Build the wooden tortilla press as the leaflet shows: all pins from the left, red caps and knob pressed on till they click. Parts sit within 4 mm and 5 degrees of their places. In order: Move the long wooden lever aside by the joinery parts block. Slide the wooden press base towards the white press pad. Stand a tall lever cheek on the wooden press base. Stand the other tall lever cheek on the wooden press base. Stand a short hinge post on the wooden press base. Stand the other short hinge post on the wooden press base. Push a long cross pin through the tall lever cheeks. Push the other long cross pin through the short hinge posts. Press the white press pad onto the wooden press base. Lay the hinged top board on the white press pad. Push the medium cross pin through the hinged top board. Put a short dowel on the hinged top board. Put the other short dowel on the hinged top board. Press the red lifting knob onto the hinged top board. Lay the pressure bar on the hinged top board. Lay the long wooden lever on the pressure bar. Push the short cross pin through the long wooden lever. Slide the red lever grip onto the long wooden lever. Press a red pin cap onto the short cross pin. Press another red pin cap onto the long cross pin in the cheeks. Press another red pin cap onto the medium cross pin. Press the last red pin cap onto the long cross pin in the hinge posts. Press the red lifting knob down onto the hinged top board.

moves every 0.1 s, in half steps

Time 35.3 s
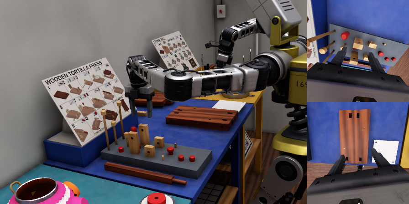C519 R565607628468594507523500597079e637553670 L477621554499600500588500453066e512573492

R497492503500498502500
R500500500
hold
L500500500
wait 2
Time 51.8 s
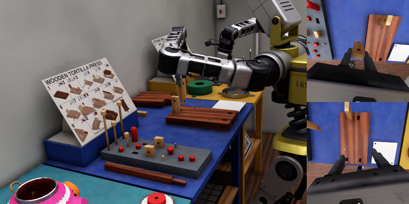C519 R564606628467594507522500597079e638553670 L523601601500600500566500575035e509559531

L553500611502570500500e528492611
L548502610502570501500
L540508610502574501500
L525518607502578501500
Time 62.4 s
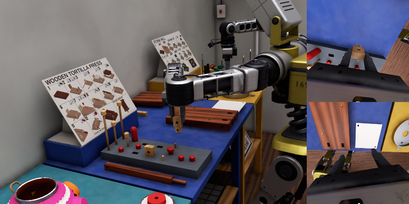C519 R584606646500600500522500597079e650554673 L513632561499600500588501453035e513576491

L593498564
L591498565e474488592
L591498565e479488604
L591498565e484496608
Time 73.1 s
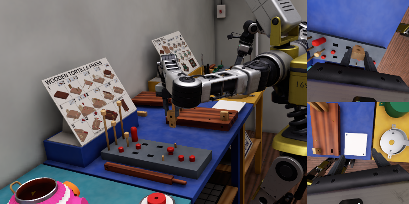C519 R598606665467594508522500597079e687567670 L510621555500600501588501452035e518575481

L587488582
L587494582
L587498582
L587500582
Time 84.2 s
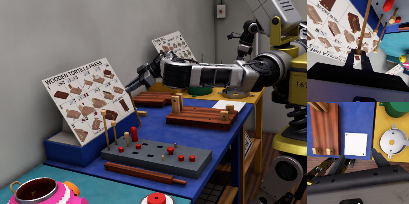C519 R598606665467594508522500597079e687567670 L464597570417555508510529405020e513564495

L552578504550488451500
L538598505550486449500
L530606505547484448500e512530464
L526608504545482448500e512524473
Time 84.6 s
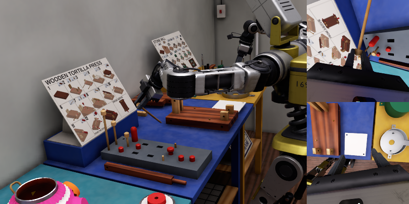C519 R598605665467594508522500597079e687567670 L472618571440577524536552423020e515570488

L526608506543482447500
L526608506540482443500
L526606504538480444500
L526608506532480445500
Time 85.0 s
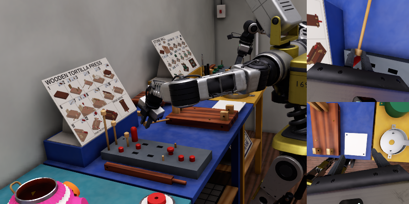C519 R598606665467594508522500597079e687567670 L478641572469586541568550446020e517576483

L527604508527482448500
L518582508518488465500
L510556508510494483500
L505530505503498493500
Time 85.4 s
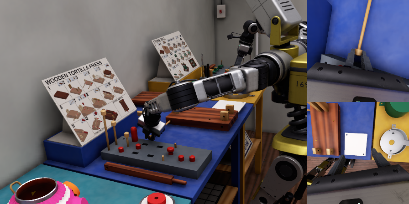C519 R598606665467594508522500597079e687567670 L481657574485585550582539457020e515580486

L502510501
hold
hold
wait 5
L502498501502500500500
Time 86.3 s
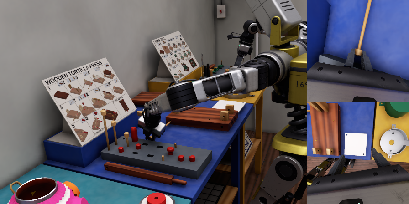C519 R598606665467594508522500597079e687567670 L481657574486586549582538457020e515580487

L503498505
L504500509
L505500511
L507500511
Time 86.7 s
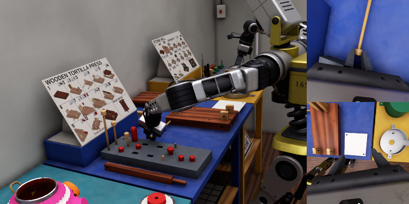C519 R598606665467594508522500597079e687567670 L482657576486585550582538457020e514580487

L506500509e494494510
L504500509
L505500511
L507500511
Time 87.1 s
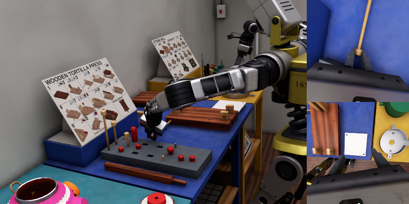C519 R598606665467594508522500597079e687567670 L483657578486585550582539457020e513579489

L507500511
L504500509
L504500509
L506500509
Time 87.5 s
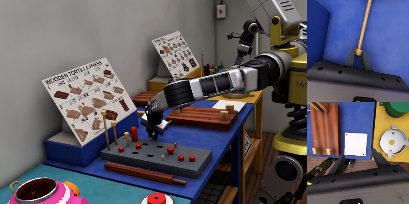C519 R598606665467594508522500597079e687567670 L484657580486585550582538457020e513579491

L506500507
hold
hold
hold
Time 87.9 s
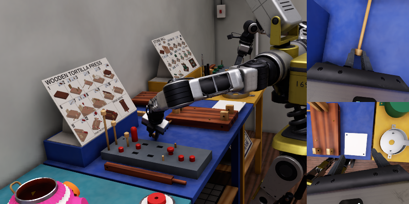C519 R598606665467594508522500597079e687567670 L485657581486585550582539457020e512579491

L508500517
L516500533
L523500544
L525500545
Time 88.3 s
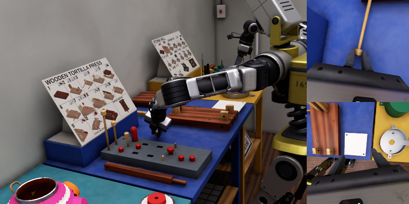C519 R598606665467594508522500597079e687567670 L489657588486585550582538457020e511580496

L526500547
L524500548
L524500548e488494544
L526498547
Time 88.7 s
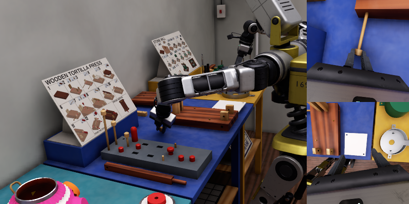C519 R598606665467594508522500597079e687567670 L494657597486586550582538457020e508580505

L526498547
L526500547
L524502548
L526500549
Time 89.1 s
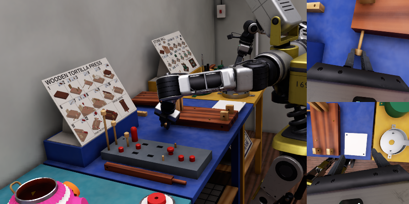C519 R598606665467594508522500597079e687567670 L500657609486586550582538457020e506580515

L526498549
L523500546
L519500537
L514500525
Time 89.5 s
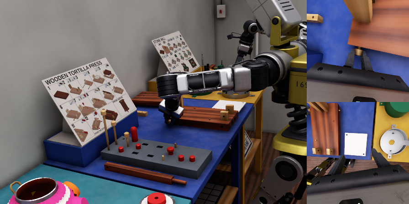C519 R598606665467594508522500597079e687567670 L504657618486585550582538457020e506582524

L507498513
L501500504
hold
hold
L500500500500500500510
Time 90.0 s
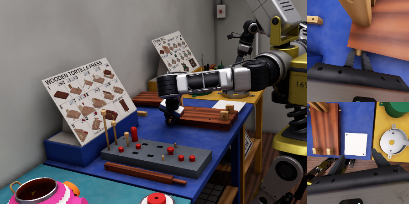C519 R598606665467594508522500597079e687567670 L505657619486586550582538457020e506582525

L500500500500500500505
hold
hold
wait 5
R521506495496484501500 L503476485
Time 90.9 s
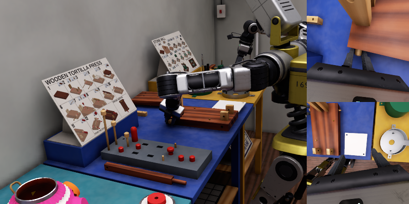C519 R598606665467594508522500597079e687567670 L505657619486585550582538457025e506582525

R547514489493464504500 L505450470499502502500
R574520483490446509500 L497436460494502508500e501460461
R590524479489436513500 L479436454487504515500e502454465
R595526478488430519500 L455438441478506528500e504452466
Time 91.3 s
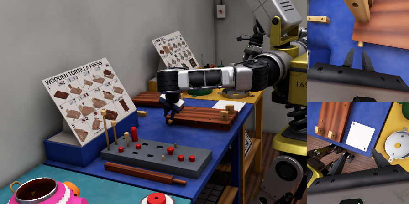C519 R612610662462592488486507599079e703576661 L503645611481587546579541454025e506575517

R597526475489430523500 L438440428469510536500
R597526477490432529500 L428440422464510539500
R593524478493436530500 L425440419463510542500
R574518483494448528500 L425442419461510542500
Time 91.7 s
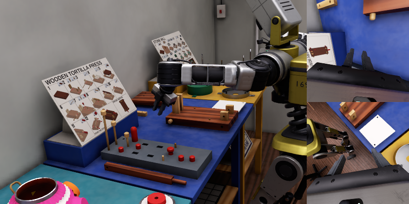C519 R631615657457583464444507583079e718585643 L491633597462588530564548440025e508566510

R551512488497464521500 L423440419458510541500e511468477
R526508496498482511500 L424440421458508539500e511468479
L426438421457508537500
L426436421455506535500
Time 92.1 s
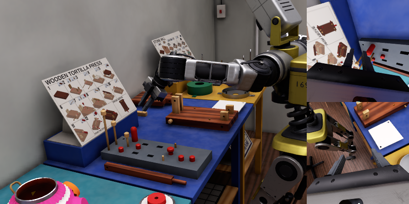C519 R640617655455576453427500568079e721588638 L473619578437577506543542420025e510561504

L426434421455506535500e507500476
L428434420455506535500e507506470
L428436420454504533500e506514472
L426438421452502534500
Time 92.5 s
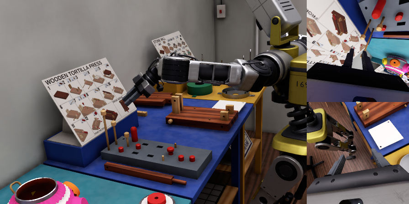C519 R640617655456576453427500568079e721588638 L458605561419558487531522408025e512562498

R500500500 L429448424456500531500
L442474444468500522500e504520481
L457498465480500513500
L475508483
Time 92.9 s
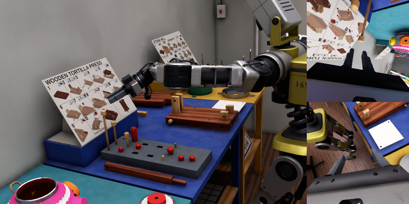C519 R640617655456576453427500568079e721588638 L446598549412540475529505404025e513565494

L493502497
hold
hold
L500500500500500500526
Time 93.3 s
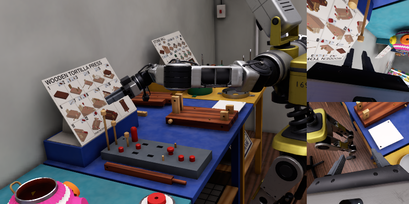C519 R640617655456576453427500568079e721588638 L444599548411538475529503404025e513565493

L500500500
hold
hold
hold
hold
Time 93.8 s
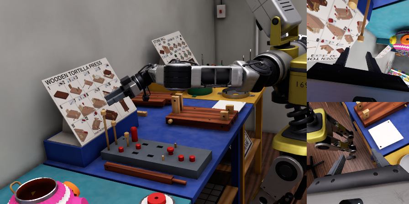C519 R640617655456576453427500568079e721588639 L444599548411538475529503404051e513565493

L491516498
L482530494500500502500
L478540493
L478540493e496522501
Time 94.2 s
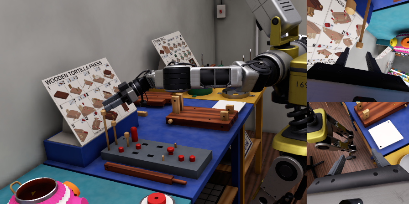C519 R640617655456576453427500568079e721588639 L440605547411537474529503404051e512567494

L480532494
L484522493
L494510499
hold
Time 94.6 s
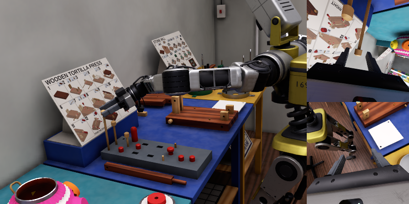C519 R640617655456576453427500568079e721588639 L438609546411537475529504404051e512570495

L500500500
hold
L500500500500500500460
L500500500500500500460
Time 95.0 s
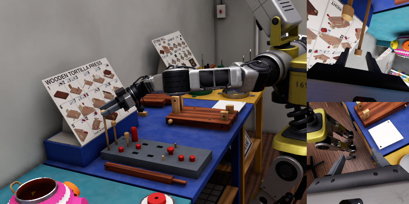C519 R640617655456576453427500568079e721588638 L438609546411537475529504404037e512570495

L500500500500500500460
L500500500500500500479
hold
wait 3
L500478500
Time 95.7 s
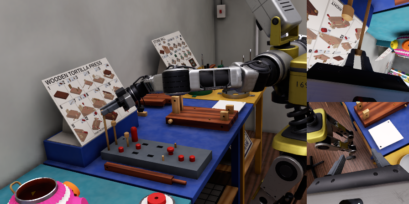C519 R640617655456576453427500568079e721588638 L438609546411537475529504404019e512570495

L501456498
L501444498
L500446492502500500500
L499452469507498494500
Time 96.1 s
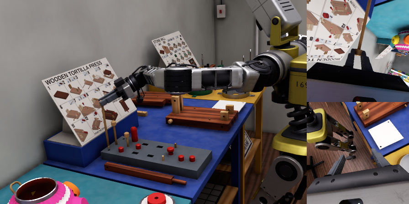C519 R640617655456576453427500568079e721588638 L438598544411538475529505404019e513568492

L501458442515496484500
L515478414522492472500
L535498403531488464500
L572508421532486460500
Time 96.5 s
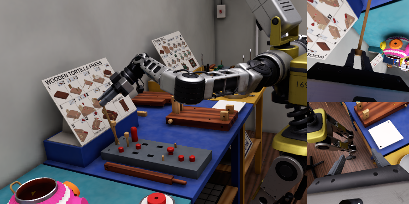C519 R640617655456576453427500568079e721588639 L443594526423561479537515408019e520571478

L606510452531486458500
L626508477527484459500
L631508488524484462500
L632508494522482462500
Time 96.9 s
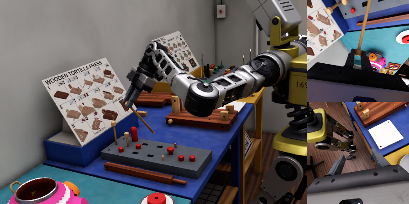C519 R640617655456576453427500568079e721588638 L470596521446583487552520417019e528577469

L631510496522482462500
L615516500518484463500
L597522504515484466500
L588528508513484468500
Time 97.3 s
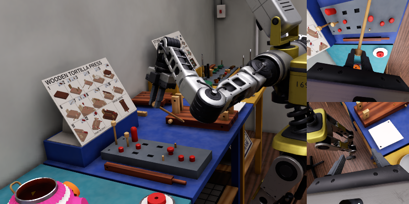C519 R640617655456576453427500568079e721588639 L493599522470595494565516426019e531581465

L594548517514482464500
L599570526515478458500
L592588532514478456500
L581598537513478458500
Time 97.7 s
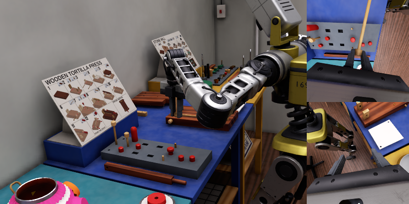C519 R640617655456576453427500568079e721588639 L513615527499600502578502438019e536584462

L575602540511480458500
L573602540511480458500
L571602541509480459500
L571600541506480457500
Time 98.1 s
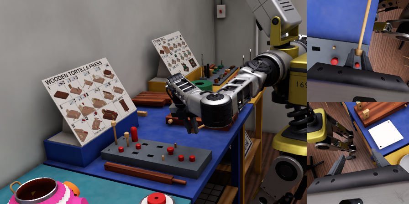C519 R640617655456576453427500568079e721588639 L529636536528595510584481449019e537584461

L567602540505482460500
L560600537504484464500
L544582529502488475500
L527560518501492487500
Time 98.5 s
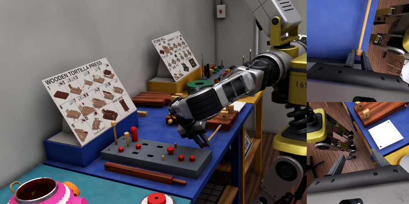C519 R640617655456576453427500568079e721588638 L540655543548586516582463456019e529581468

L512534507
hold
hold
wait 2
L500500500500500498500
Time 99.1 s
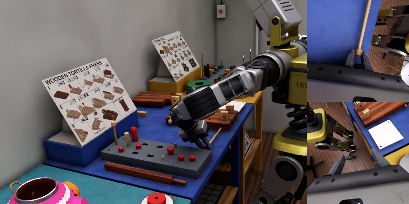C519 R640617655456576453427500568079e721588638 L541658543548586517582462457019e527581469

hold
hold
hold
L502500501
L503498503500502500500
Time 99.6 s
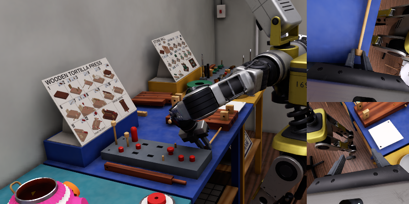C519 R640617655456576453427500568079e721588638 L541657544549586517582462457019e527581470

L504498507
L504498509
L505500511
L507500511
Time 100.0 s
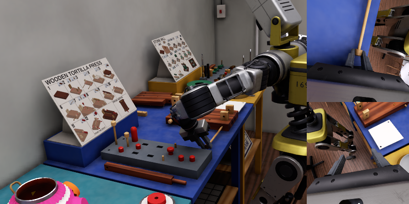C519 R640617655456576453427500568079e721588639 L542657546549586516582462457019e525580471

L507500511
L504500509
L504500509
L505500511
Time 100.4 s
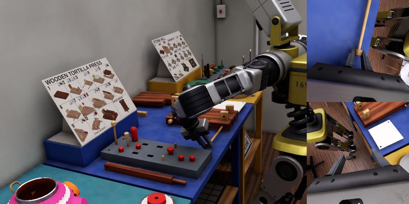C519 R640617655456576453427500568079e721588639 L543657548549586516582462457019e524580473

L505500511
L506500509
L506500509
L506500509
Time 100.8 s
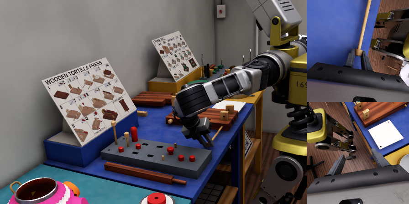C519 R640617655456576453427500568079e721588639 L544657550549586517582462457019e522580475

L504500507
hold
hold
hold
L508500515
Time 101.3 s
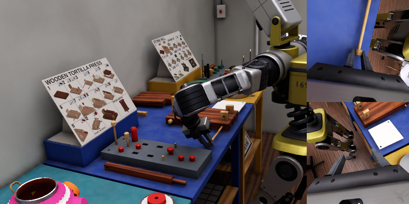C519 R640617655456576453427500568079e721588638 L544657551549586517582462457019e521580476

L516500533
L523500544
L526498547
L526498547
